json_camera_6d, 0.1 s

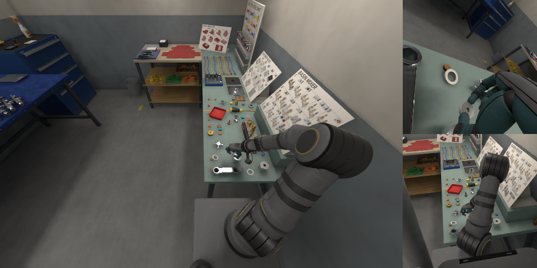R 172 119 754, 0 65 76, -77 -49 42, 9, tips 15 23 91, 15 53 92, 5 38 54. Base. Head 0 50. Camera 1516, 0 -64 -77
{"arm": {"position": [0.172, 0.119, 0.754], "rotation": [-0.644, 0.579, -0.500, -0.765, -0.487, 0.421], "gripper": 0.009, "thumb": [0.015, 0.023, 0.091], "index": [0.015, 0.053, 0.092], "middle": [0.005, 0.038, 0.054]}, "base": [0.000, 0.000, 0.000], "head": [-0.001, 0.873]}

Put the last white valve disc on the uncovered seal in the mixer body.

{"arm": {"position": [0.201, 0.092, 0.753], "rotation": [-0.789, 0.456, -0.412, -0.615, -0.590, 0.524], "gripper": 0.000, "thumb": [0.014, 0.026, 0.089], "index": [0.016, 0.048, 0.090], "middle": [0.005, 0.038, 0.054]}, "base": [0.000, 0.000, 0.000], "head": [-0.001, 0.873]}
